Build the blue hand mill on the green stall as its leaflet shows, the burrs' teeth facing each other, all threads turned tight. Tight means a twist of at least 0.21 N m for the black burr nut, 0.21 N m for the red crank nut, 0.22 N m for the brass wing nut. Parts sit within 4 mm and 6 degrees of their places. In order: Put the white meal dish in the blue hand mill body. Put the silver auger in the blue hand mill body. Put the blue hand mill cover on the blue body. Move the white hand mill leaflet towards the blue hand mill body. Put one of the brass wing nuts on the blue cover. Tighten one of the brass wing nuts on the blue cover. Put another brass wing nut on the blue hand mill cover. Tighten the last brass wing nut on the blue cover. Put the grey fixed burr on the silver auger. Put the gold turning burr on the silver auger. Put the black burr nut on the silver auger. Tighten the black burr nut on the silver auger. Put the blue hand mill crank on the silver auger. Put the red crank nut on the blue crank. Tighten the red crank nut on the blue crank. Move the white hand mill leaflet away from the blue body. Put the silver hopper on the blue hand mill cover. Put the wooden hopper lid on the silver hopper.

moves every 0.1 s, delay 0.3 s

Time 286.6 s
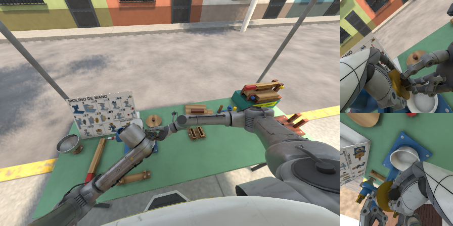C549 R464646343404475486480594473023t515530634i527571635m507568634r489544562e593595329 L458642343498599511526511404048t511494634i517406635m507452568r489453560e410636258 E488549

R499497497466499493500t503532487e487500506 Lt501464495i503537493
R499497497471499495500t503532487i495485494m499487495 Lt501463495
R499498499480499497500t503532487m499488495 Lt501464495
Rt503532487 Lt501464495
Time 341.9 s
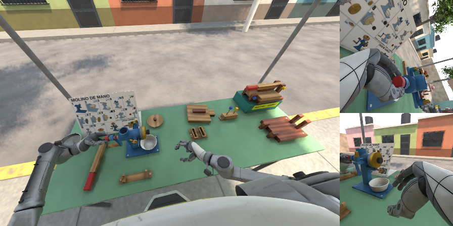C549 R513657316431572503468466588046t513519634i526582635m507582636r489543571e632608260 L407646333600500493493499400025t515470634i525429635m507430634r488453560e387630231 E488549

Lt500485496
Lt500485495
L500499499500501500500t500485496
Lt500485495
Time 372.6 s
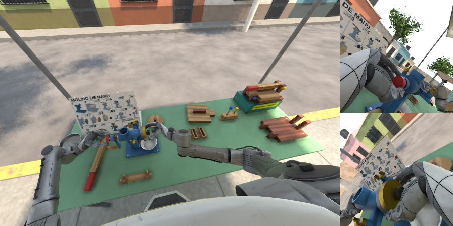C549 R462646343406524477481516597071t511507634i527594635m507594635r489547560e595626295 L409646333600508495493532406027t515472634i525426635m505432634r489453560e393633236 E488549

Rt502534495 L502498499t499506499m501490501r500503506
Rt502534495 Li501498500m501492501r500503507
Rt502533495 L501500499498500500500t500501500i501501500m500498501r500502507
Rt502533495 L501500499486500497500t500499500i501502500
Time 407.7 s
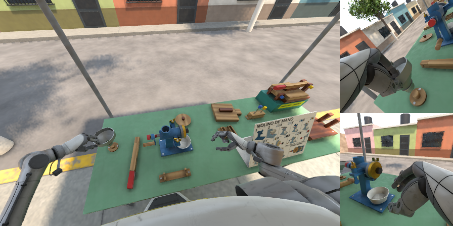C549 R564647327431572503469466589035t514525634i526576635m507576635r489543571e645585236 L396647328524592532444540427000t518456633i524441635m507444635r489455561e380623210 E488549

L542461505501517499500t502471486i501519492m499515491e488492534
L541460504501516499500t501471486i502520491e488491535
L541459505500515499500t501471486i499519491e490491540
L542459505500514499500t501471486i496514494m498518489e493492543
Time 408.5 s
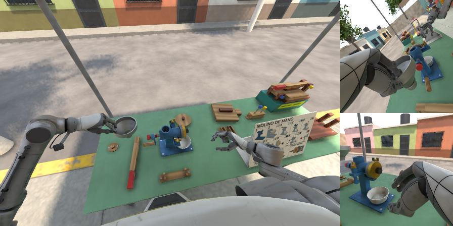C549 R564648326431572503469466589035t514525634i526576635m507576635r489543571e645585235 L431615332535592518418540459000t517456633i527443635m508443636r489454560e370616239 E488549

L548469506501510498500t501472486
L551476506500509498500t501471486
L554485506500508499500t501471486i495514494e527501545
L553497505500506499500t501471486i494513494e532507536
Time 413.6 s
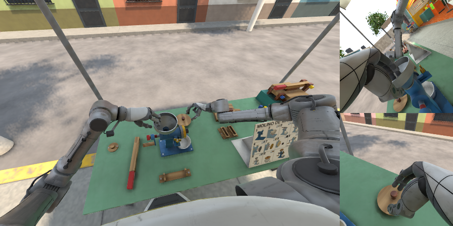C549 R534661391451585480457496590043t514521634i526580635m507580635r489543571e615571326 L478613336542590515411544485026t515471634i526429635m506428635r489457571e389621267 E488549

R497503503500500499500 L463503482496493496500e481504462
R499499499 L468519478493486493500e491515445
L479533476490480490500e507527432
L488542476487476489500e522532425
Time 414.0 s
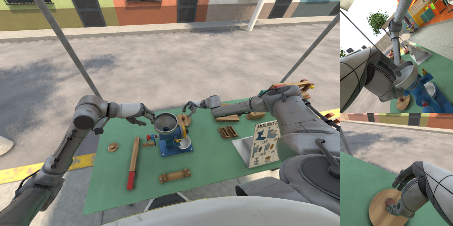C549 R531666400451584476455500589043t514521634i526580635m507580635r489543571e606572332 L469607332543589516413545482026t515471634i526429635m506428635r489457571e381620259 E488549

L491544476487474488500
L492544476487474488500
L492544475487474488500
L492544475487474488500e556514428
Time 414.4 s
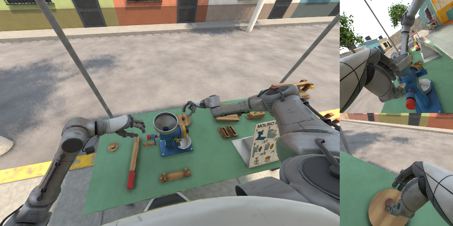C549 R531666400452584476455500589043t514521634i526580635m507580635r489543571e606572332 L461621324551585516430551451026t515471634i526429635m506428635r489457571e389631228 E488549

L491544475487473488500e563508432
L492544475487474489500e564502440
L492542476488475489500e563496450
L493536480489479491500e555494463
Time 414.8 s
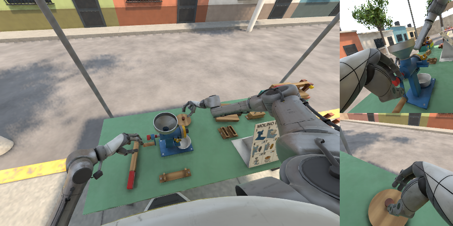C549 R531666400452584476455500589043t514521634i526580635m507580635r489543571e605572333 L457639314559578521464549420026t515471634i526429635m506428635r489457571e410637198 E488549

L495527485492484493500e538493476
L497517491495490496500e519495486
hold
L499501498
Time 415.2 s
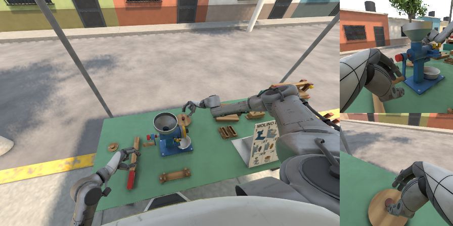C549 R530666401452584476455500589043t514521634i526580635m507580635r489543571e605572333 L454655306562573528499537407026t515471634i526429635m506428635r489457571e431634181 E488549

hold
hold
R495508496
R491517494500500501500
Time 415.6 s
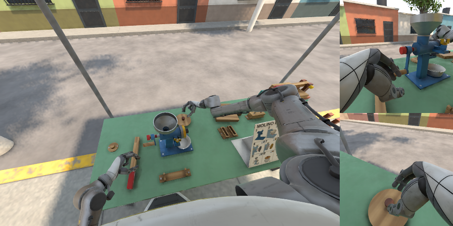C549 R531667401452584476455500589043t514521634i526580635m507580635r489543571e605572333 L454658304562572530506534406026t515471634i526429635m506428635r489457571e433634179 E488549

R491521493
R493520495
R496519497
R498515499
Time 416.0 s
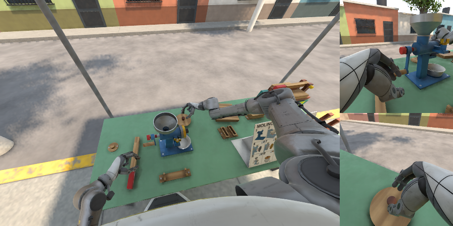C549 R528672399451584476455500589043t514521634i526580635m507580635r489543571e603578332 L454658304562572530506534406026t515471634i526429635m506428635r489457571e433634179 E488549

R499508499
R500502499
hold
hold
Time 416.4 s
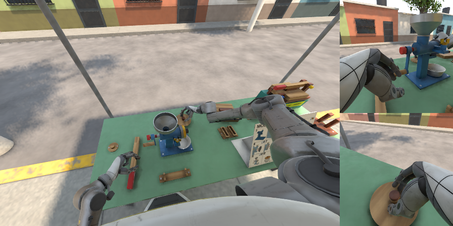C549 R527679399451584475455500589043t514521634i526580635m507580635r489543571e600583332 L454658304562572530506534406026t515471634i526429635m506428635r489457571e433634179 E488549

Rt500503500i500498500m500499500
Rt501506500i500495500m500495500
Rt501509500i500492500m500492500
Rt502510500i500490500m500490500
Rt502510500i500489500m500489500
Rt500502500i499499500m500499500
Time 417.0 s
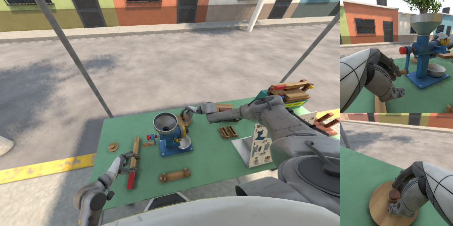C549 R527679399451584476455500589033t515527634i526575635m507576635r489543571e600583331 L454658304562572530506534406026t515471634i526429635m506428635r489457571e433634179 E488549

Rt501513496i498494498m500496498r500500498
Rt502525490i497489495m500491495r500500497
Rt503530487i498484494m499487494r500500497
Rt502528488r500500497
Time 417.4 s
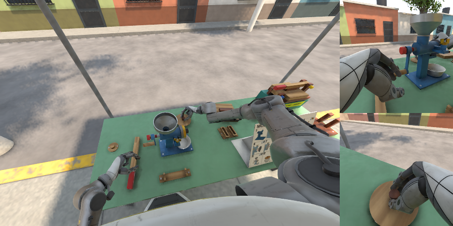C549 R527679399451584476455500589022t515531635i526570636m507569635r489543571e600583331 L454658304562572530506534406026t515471634i526429635m506428635r489457571e433634179 E488549

R499496499t502529488i498481494m499485494r500500497
R499487499t502528489r500500497
R499476498t502528488r500501497
R499464496500497500500t502529488i496483494r500501497
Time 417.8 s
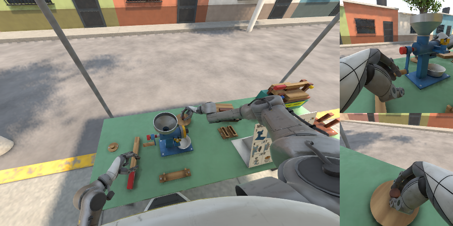C549 R527679398451584476455500589018t516535633i526570635m506569634r489544567e600583331 L454658304562572530506534406026t515471634i526429635m506428635r489457571e433634179 E488549

R496456493500494500500t502529488m500487494r500501497
R494449491500492500500t502528488
R492447489499490500500t502528489r500501498e504452508
R491445487499488500500t502528489
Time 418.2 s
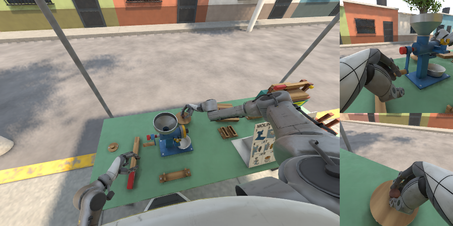C549 R526666397452584474452499588018t516535633i527569635m506568634r489545562e605572333 L454658304562572530506534406026t515471634i526429635m506428635r489457571e432634179 E488549

R491446486499487500500t502528489r500502499
R490446485499487500500t502528489
R490446485499486500500t502528489m500488495
R489446483500485500500t501528489
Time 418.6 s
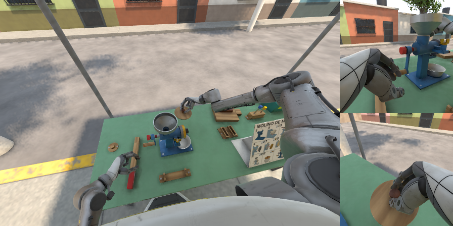C549 R524647393456584468441499581018t516535633i526569635m506568634r489546561e607552336 L454658304562572530506534406026t515471634i526429635m506428635r489457571e432634179 E488549

R488447482500485500500t501528489
R487448480499485500500t501527489
R486449479499484500500t501527489
R484451476499483500500t501527489
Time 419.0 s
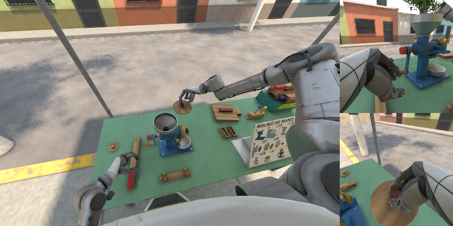C549 R519622385464584460425499566018t516535633i526569635m506568634r489547560e605533336 L454658304562572530506534406026t515471634i526429635m506428635r489457571e433634179 E488549

R482453473499482499500t501527489e488472499
R480457469499481499500t501527489e489480500
R478462466499480500500t501527489e486482502
R475470461499480500500t501527489
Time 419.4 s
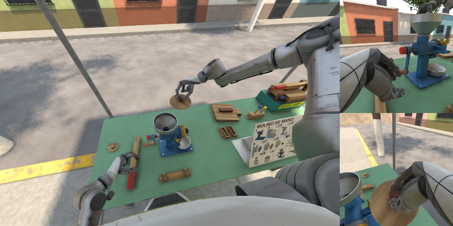C549 R513602375474584452412499547018t516534633i526569635m506568634r489547560e601519335 L454658304562572530506534406026t515471634i526429635m506428635r489457571e433634179 E488549

R472480456499481500500t501527489
R470492453499483500500t500527489
R471502454500486500500t500527489
R476512459500491500500t500527489 L500500499
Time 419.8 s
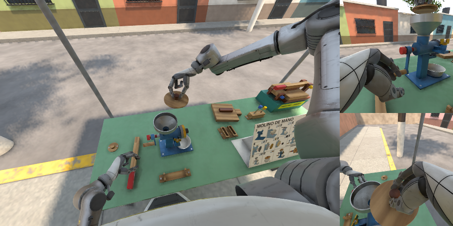C549 R505591362487584447403500524018t516534633i526569635m506568634r489547560e596512336 L454658304562572530506534406026t515471634i526429635m506428635r489457571e433634179 E488549

R481518466499495500500t500527489
R489520480t500527489
R496518492t500527489
R500511499t500527489
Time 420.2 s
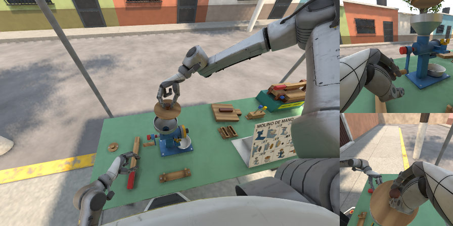C549 R495593344496584446400500507018t516534633i526569635m506568634r489547560e590512339 L454658304562572530506534406026t515471634i526429635m506428635r489457571e433634179 E488549

Rt500527489
R500499499t500527489
Rt500527489
Rt500527489
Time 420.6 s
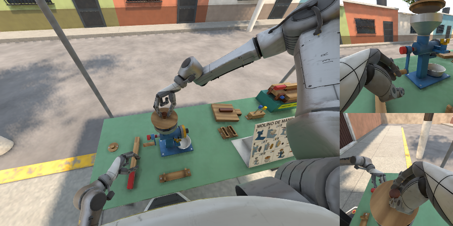C549 R493600341497583445400500506018t516534633i526569635m506568634r489547560e588516340 L454658304562572530506534406026t515471634i526429635m506428635r489457571e433634179 E488549

Rt499527489
Rt499527489
R501500499t499527489
Rt499527489
Rt499527489
Rt499527489
